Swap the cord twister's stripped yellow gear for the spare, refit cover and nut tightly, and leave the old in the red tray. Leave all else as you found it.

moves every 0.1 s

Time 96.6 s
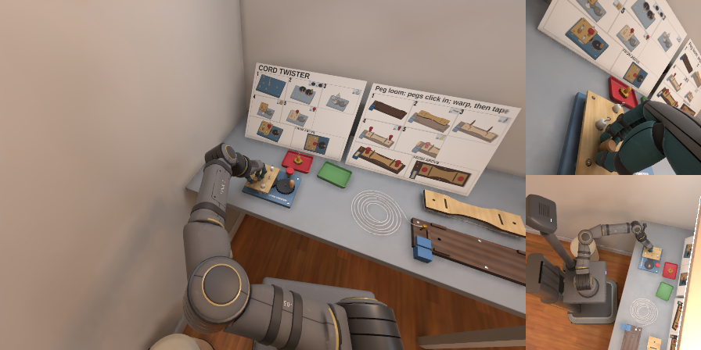C550 R490641364502600505581496558012t512525605i521549606m505551605e477591266 E507550

R502478501500499500500t500498500i500502500m500503500
R504477501500497500500t500494500i500507499m500506499
R511480504499494500500t500490500i499514498m500512499
R520483507499490500500t501487500i499517499m500514500
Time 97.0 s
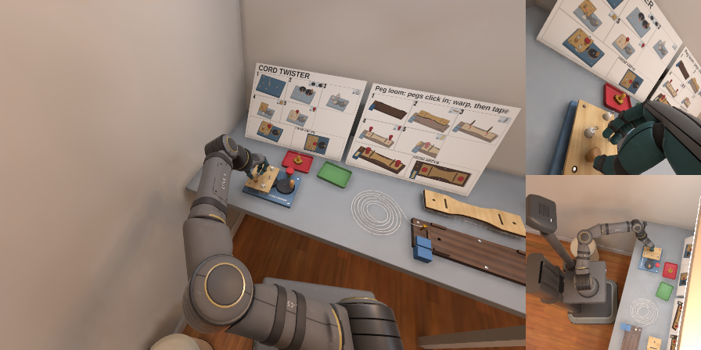C550 R491634364502600504579496561028t512519605i520558605m506560605e478587266 E507550

R533488511499485501500t501491500i500512500m500510500
R543492514498481501500
R550496516498479500500i500501500m500501500
R553498517498478500500
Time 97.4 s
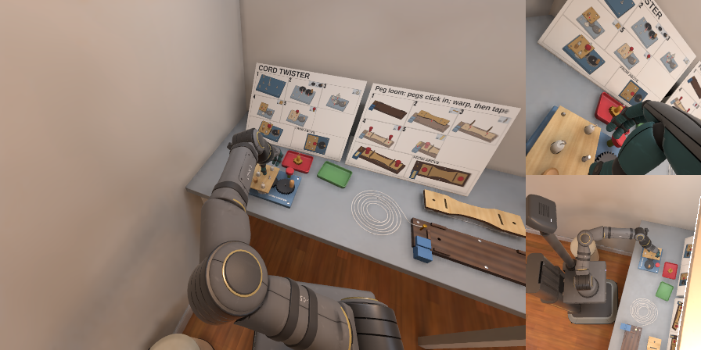C550 R505632369500600502565498576042t513512605i520567605m506567605e483578267 E507550

R550502516498479500500
R545504515499481500500
R534508511499484500500
R524509508499488500500
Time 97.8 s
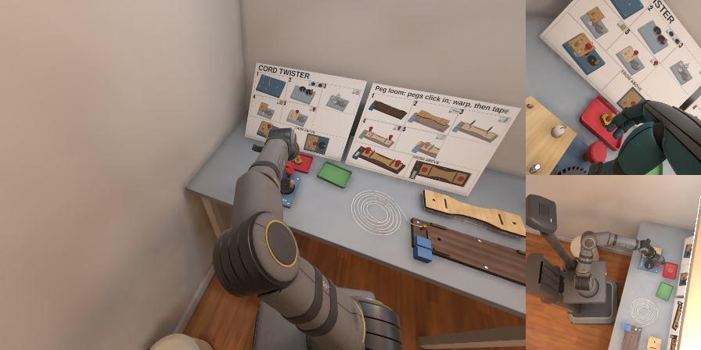C550 R518633373500600500547500588043t513512605i520567605m506567605e493568273 E507550

R513507504
hold
R502501501500499500500
hold
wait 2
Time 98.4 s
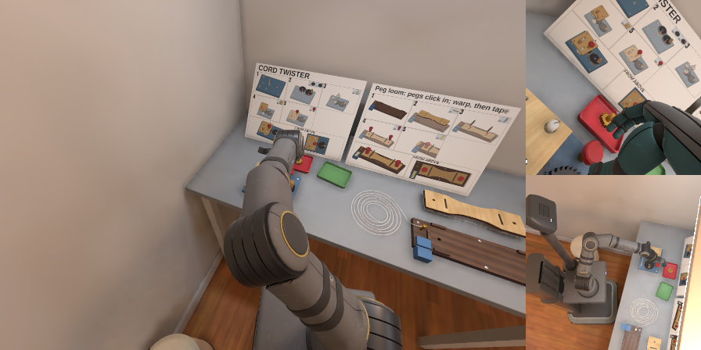C550 R520635374500600500543500590043t513512605i520567605m506567605e496566275 E507550

hold
R501507500
R501515500
R501520500
R501520500
